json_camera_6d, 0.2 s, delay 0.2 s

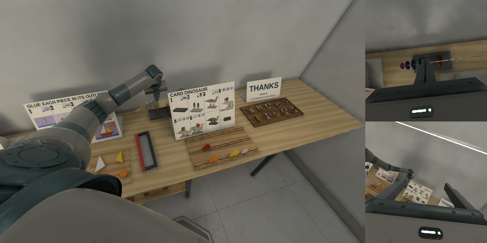R 477 38 137, -53 -59 60, 82 -55 19, 128. L -172 -151 953, -11 33 94, 95 -24 20, 2. Base. Head 27 49. Camera 776, 0 -65 -76
{"right": {"position": [0.477, 0.038, 0.137], "rotation": [-0.216, -0.591, -0.777, 0.817, -0.545, 0.188], "gripper": 0.128}, "left": {"position": [-0.172, -0.151, 0.953], "rotation": [-0.286, -0.915, 0.283, 0.951, -0.236, 0.198], "gripper": 0.002}, "base": [0.000, 0.000, 0.000], "head": [0.478, 0.862]}

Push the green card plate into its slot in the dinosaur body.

{"right": {"position": [0.477, 0.038, 0.137], "rotation": [-0.216, -0.591, -0.777, 0.817, -0.546, 0.188], "gripper": 0.128}, "left": {"position": [-0.171, -0.150, 0.954], "rotation": [-0.287, -0.915, 0.285, 0.951, -0.237, 0.196], "gripper": 0.017}, "base": [0.000, 0.000, 0.000], "head": [0.477, 0.861]}
